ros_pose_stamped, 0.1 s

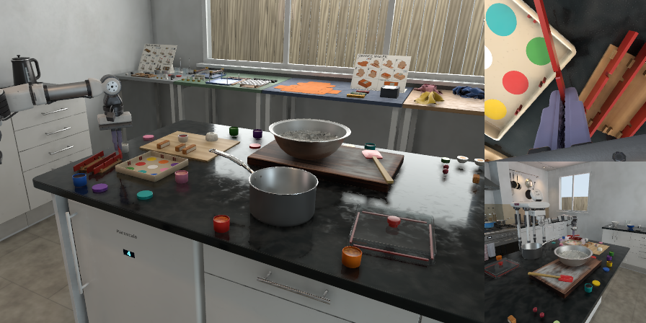R 778 106 84, 0 -1 -100, -81 59 0, 3. Base. Camera -189 -990 557, 80 48 -36, 51 -86 0
pose: {position: {x: 0.7782, y: 0.1060, z: 0.0842}, orientation: {x: 0.453, y: -0.892, z: 0.003, w: 0.001}}
gripper: {position: 0.0029}
base: {forward: 0.0000, left: 0.0000, turn_left: 0.000}

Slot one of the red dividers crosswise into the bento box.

pose: {position: {x: 0.7842, y: 0.0798, z: 0.0828}, orientation: {x: 0.525, y: -0.851, z: 0.003, w: 0.000}}
gripper: {position: 0.0000}
